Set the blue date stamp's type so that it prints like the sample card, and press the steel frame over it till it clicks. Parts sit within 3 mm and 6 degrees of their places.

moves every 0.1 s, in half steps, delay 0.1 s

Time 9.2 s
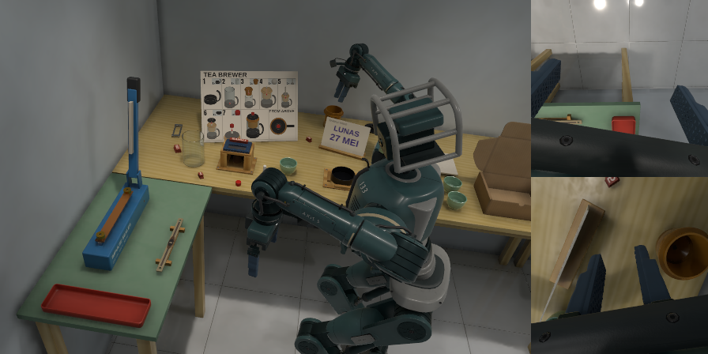C537 R596735697475597493476501597031e650712645 L510708441500600499461499408110e576667408

R592538575502542505500
R583560565503538503500
R570578555501536503500
R550594542501532503500
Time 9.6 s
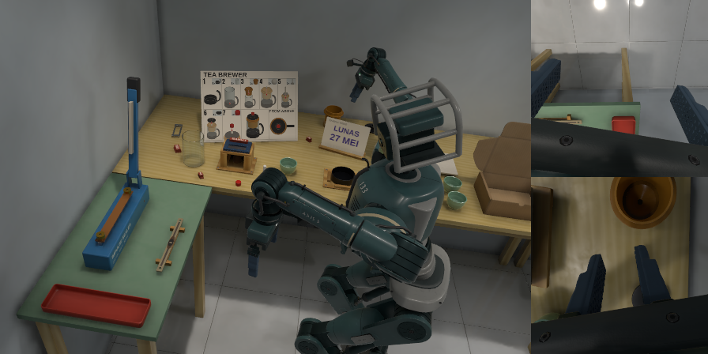C537 R615744712471596501506501600031e654717645 L510708441500600499461499408110e576667408

R532598528503526503500
R515588515502518501500
R504566506502510501500e511528494
R499536502
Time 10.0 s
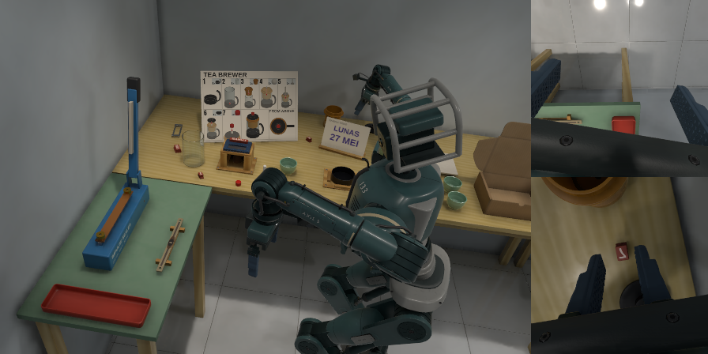C537 R623764718471595507526500597031e658724643 L510708441500600499461499408110e576667408

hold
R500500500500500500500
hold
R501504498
